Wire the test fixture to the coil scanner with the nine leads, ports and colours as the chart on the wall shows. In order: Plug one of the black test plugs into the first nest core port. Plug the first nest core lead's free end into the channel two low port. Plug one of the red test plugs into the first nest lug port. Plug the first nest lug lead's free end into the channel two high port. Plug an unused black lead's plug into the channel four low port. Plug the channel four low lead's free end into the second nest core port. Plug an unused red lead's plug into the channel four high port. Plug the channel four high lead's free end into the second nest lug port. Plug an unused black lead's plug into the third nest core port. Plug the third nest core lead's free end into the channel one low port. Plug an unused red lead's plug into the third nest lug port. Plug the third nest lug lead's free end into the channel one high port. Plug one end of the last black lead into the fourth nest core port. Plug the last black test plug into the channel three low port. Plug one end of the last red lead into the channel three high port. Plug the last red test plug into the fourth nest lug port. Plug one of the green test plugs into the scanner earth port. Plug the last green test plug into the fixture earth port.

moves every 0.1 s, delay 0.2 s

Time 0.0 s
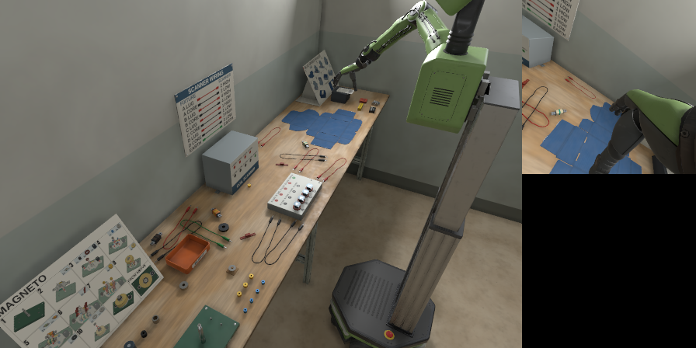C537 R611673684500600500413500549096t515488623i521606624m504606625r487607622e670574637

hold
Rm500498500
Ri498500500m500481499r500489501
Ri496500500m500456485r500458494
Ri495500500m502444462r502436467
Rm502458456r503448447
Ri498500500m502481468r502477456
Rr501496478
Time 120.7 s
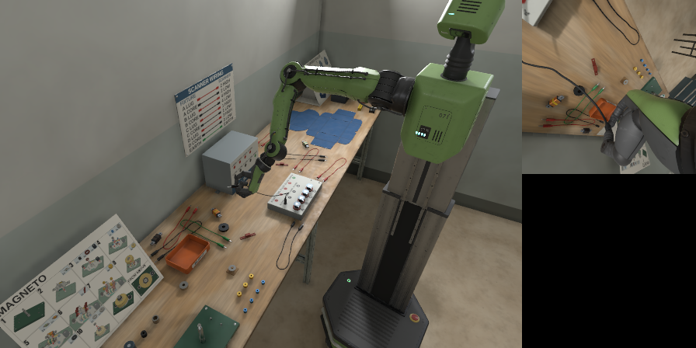C537 R475699505408532521510574433001t517535607i518557608m506545563r490543556e534612557

R515516534500519500500
R514515537500519500500
R513515539500519500500
R514516543499519500500t501510495
R515518546498519499500t501509496
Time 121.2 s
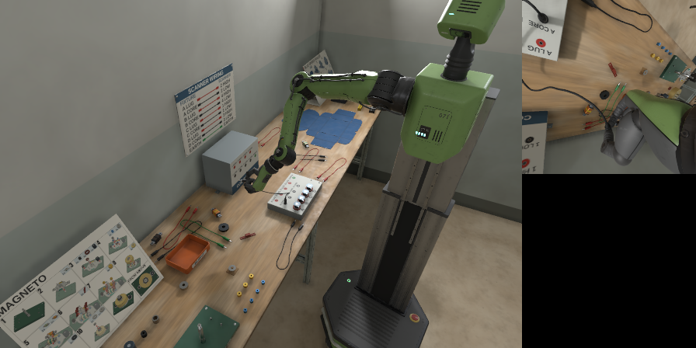C537 R483708526421532552486573433001t517535607i518557608m506545563r490543556e543622564

R515520546496518499500t501510495
R515522546493517498500t501509495
R515523544490515496500
R512524540489514496500t501510495
R503523535488511496500
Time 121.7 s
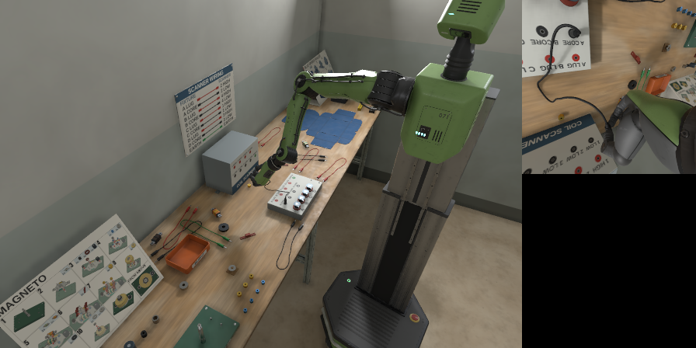C537 R491720551443542571467567433001t517535607i518557608m506545563r490543556e545620567

R493521530487508497500
R485516524488504498500t502511495i503489493
R482512517490501500500t502510495i502490493
R483508512493500501500t502512494i501488492
R487505508495500501500t502511494m500500499r500500499
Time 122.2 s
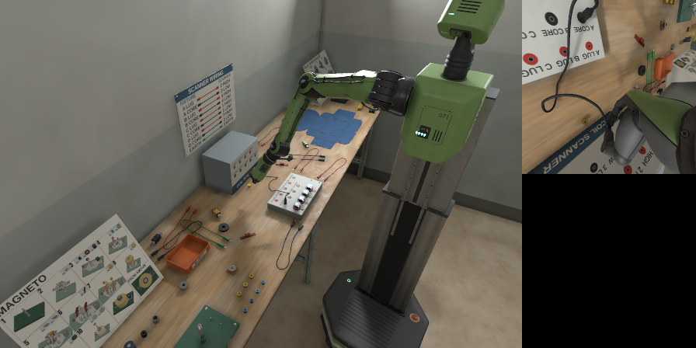C537 R487731566454559566461553425000t517535606i523556608m506545563r490543556e551625570

R493503504497500501500t502509495i502491494
hold
hold
hold
hold
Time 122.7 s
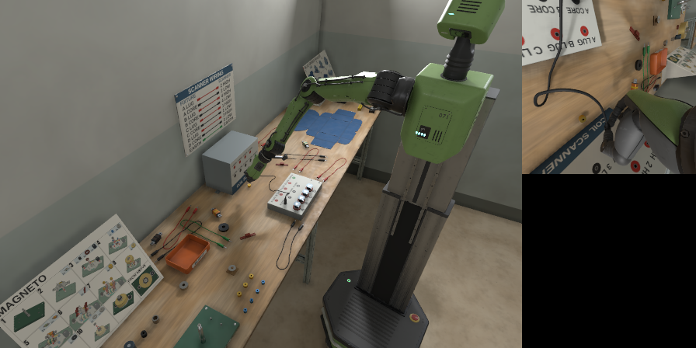C537 R484732568453562563460549422001t518535607i520557608m507545562r490543555e552628570

R499500500501499500500
R497500501502498501500
R496499501503498501500
R495499501504498502500
R495500501504498502500
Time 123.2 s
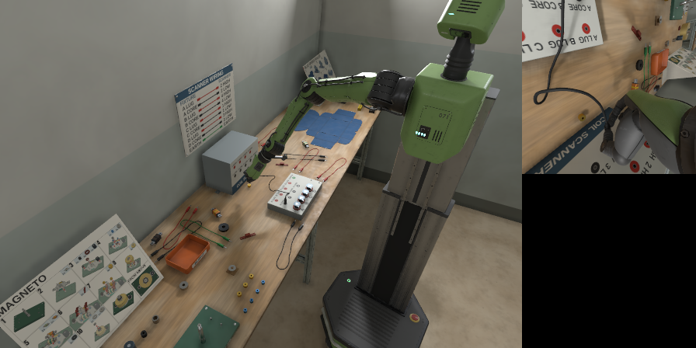C537 R482732569451560564461551423001t518535607i520557608m507545562r490543555e553630570

R495500502503498501500
R495500503501499501500
R496500502
R496500501499500501500
R496499501499501501500
